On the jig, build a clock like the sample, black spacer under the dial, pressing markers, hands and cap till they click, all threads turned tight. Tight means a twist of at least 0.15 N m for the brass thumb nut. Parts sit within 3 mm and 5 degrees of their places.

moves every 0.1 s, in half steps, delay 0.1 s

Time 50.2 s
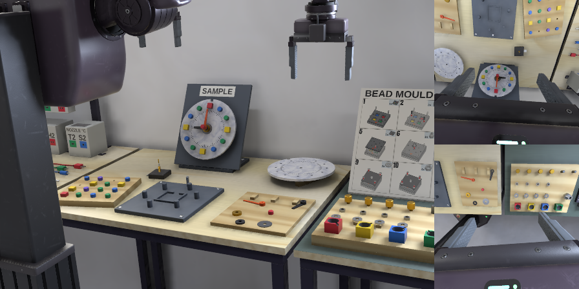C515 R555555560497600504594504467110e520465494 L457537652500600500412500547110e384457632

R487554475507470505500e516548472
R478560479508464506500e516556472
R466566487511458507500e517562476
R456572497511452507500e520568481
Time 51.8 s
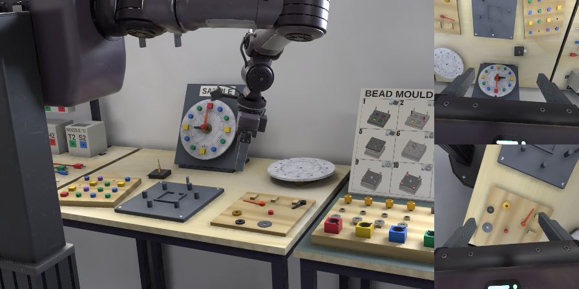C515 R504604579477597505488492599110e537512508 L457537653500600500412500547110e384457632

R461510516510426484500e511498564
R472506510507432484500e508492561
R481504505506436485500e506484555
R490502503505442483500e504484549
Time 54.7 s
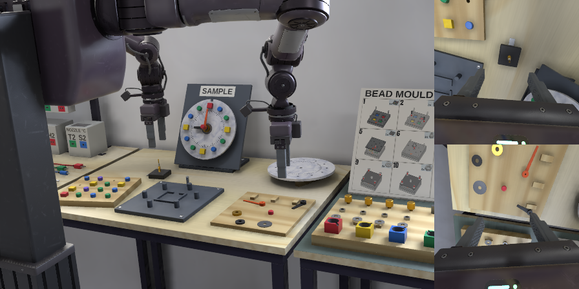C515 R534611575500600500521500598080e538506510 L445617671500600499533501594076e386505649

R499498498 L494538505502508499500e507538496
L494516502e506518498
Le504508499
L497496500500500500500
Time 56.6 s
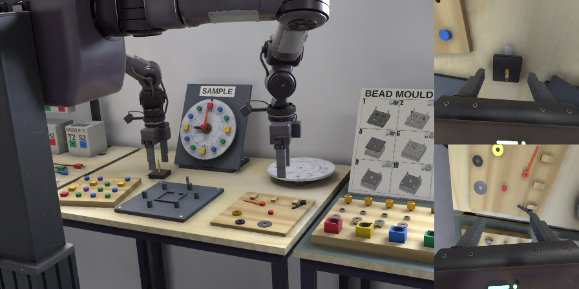C515 R534610575500600500522500598080e538507510 L445635672500600500536500593076e391519646

L497524497e510532490
L496510498e505522493
hold
hold
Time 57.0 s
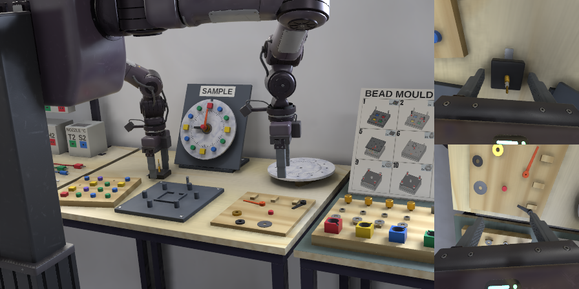C515 R534610575500600500522500598080e538506510 L445638672500600500536500593076e391523645

L499498498500500500460
L499498498500500500460
L496500498500500500460
hold
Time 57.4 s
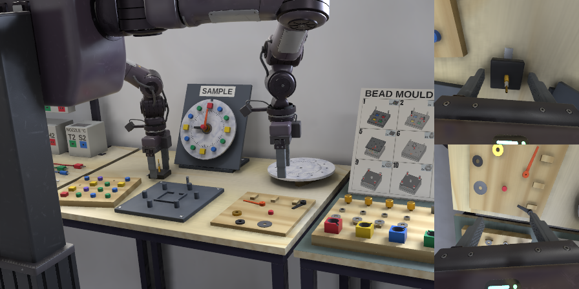C515 R534610575500600500522500598080e538507510 L445638672500600500536500593076e391523645

L496498498
L497498497500500500460
L497498500500500500460
L497498500500500500490
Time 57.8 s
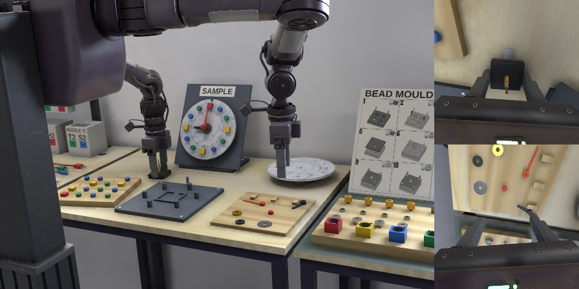C515 R534610575500600500522500598080e538507510 L445639672500600500536500593055e391523645

L497498497500500500490
L497498497500500500490
hold
hold
hold
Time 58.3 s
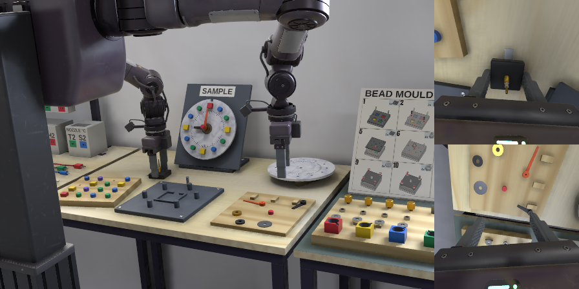C515 R534610575500600500522500598080e538507510 L445639672500600500536500593055e391523645

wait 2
L496484498
L497470497502502499500
L498462488500508500500
L501462476499516498500
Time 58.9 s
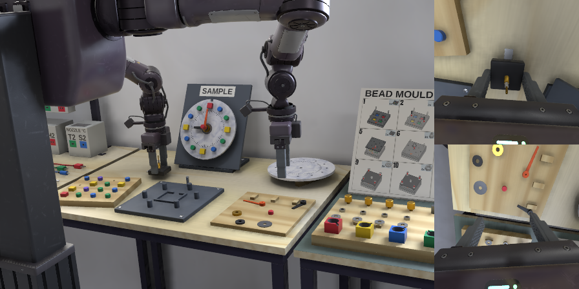C515 R534610575500600500522500598080e538507510 L445633671500600500539500592055e389519647

L509464457500532500500
L512468439500546500500
L516474425500560500500
L517482419500572500500
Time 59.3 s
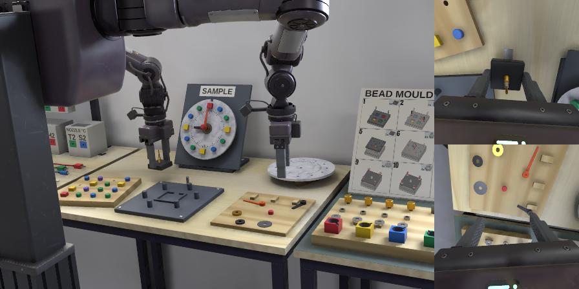C515 R534610575500600500522500598080e538507510 L448627659501600500567499574055e388512648

L517488414500578500500e536470491
L517490414500582500500
L517492414500582500500
L518498415500580500500e534502485
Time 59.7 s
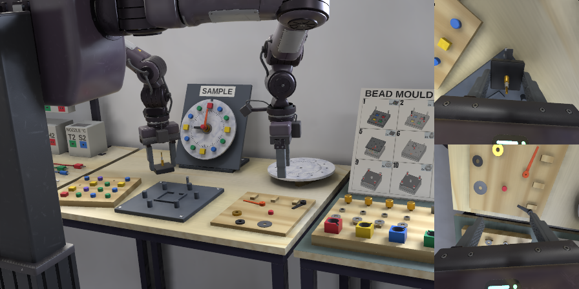C515 R534610575500600500522500598080e538506510 L452625640500600500598500520055e396506646

L518502415500578500500
L517504416500572500500
L516506425500558500500
L512510436499544498500
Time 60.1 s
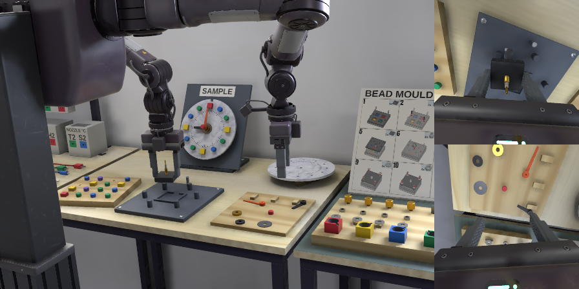C515 R534610575500600500522500598080e538507510 L457626622500600500594500467055e404506641

L508516452499528498500
L504518471500514500500
L501510486500506500500e508520494
hold
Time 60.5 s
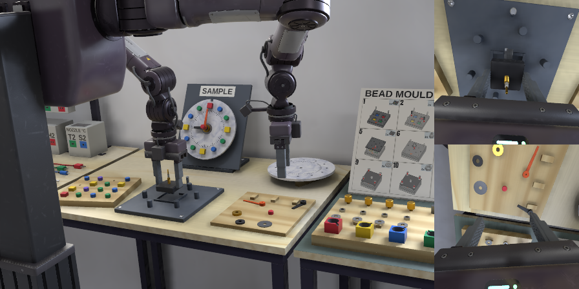C515 R534610575500600500522500598080e538507510 L459629614500600500588500453055e408509638

hold
hold
hold
L497508500502498490500e482516510
L498516501506498482500e470528517
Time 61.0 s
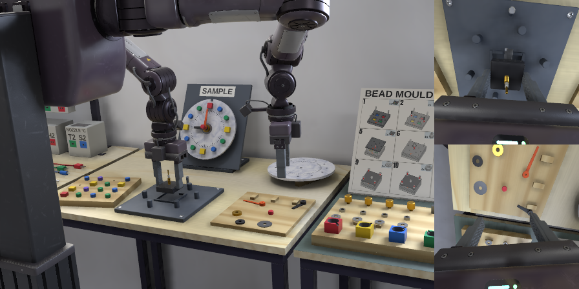C515 R534610575500600500522500598080e538506510 L459629614501600500589499454055e406511640

L497518503504500486500e478530511
L497516500e485530504
L496508498e488524502
L492504496501500502500e493516501
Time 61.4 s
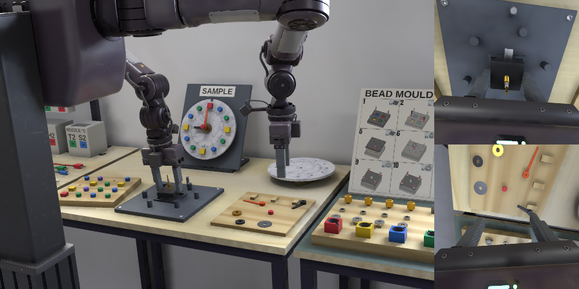C515 R534610575500600500522500598080e538506510 L458634615509600502588493454055e402517641

L493502498499500506500
L496504498498500510500
L496504498496500511500
L497504497496500508500
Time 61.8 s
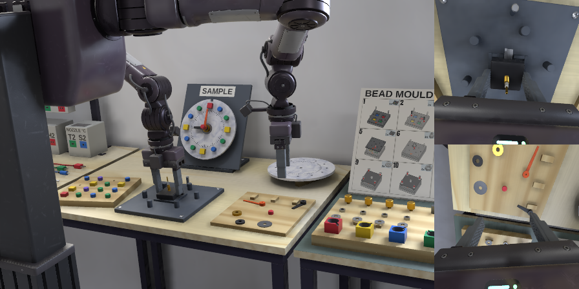C515 R534610575500600500522500598080e538506510 L458635615504600501589497454055e404518640

L499504498498500504500
L499504498
hold
hold
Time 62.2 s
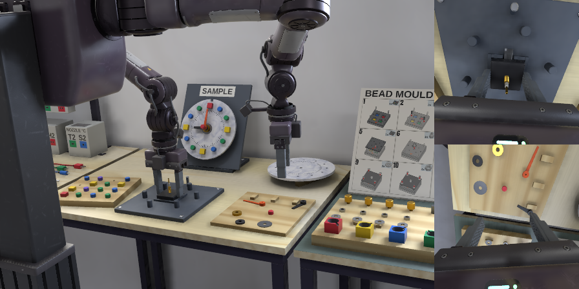C515 R534610575500600500522500598080e538506510 L458636615501600500589499454055e405519639

R472514492500498500460 L497500500500500500513
R445532483500496500460 L497496500
R424546474500496500460 L497474500
R413552470500494500500 L497452500
